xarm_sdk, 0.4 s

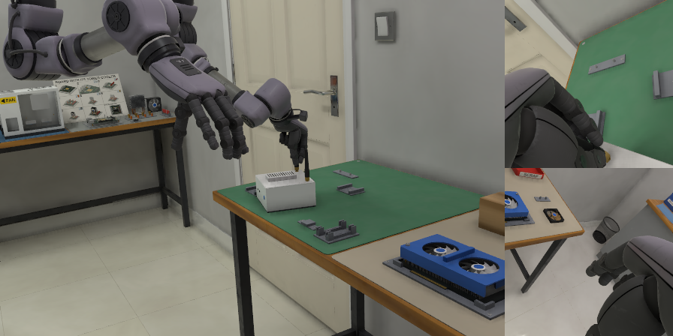R 400 -300 303, 0 0 -100, 100 0 0, 96, tips 15 -12 123, 26 105 124, 5 106 125, -16 106 122, -40 102 103. L 211 344 104, -4 2 -100, 3 -100 -2, 4, tips 16 -36 124, 21 -54 125, 5 -55 125, -12 -43 56, -28 -40 50. Base. Camera 884 -922 475, -53 81 -26, 85 53 -7
right.set_servo_cartesian([399.9, -300.1, 302.8, -180.0, 0.0, 90.1])
right.set_gripper_position(850)
right.move_thumb(15.0, -12.1, 123.1)
right.move_index(25.9, 105.4, 124.4)
right.move_middle(5.0, 106.3, 125.3)
right.move_ring(-16.1, 106.2, 121.7)
right.move_little(-39.7, 102.0, 103.2)
left.set_servo_cartesian([210.9, 343.7, 103.6, -178.6, 2.4, 1.9])
left.set_gripper_position(33)
left.move_thumb(15.6, -36.0, 123.7)
left.move_index(21.0, -54.0, 124.9)
left.move_middle(5.0, -55.5, 124.9)
left.move_ring(-11.8, -43.1, 55.9)
left.move_little(-27.7, -39.9, 50.5)
base.move(0.0, 0.0, 0.0)

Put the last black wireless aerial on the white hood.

right.set_servo_cartesian([400.1, -299.9, 302.9, -180.0, 0.0, 90.0])
right.move_thumb(15.0, -12.0, 123.1)
left.set_servo_cartesian([209.4, 341.1, 102.5, -178.6, 1.8, -52.1])
left.set_gripper_position(0)
left.move_thumb(17.1, -49.9, 118.8)
left.move_index(20.1, -47.3, 123.0)
left.move_middle(5.0, -47.7, 121.2)
left.move_ring(-11.7, -43.2, 55.9)
left.move_little(-27.5, -40.0, 50.4)
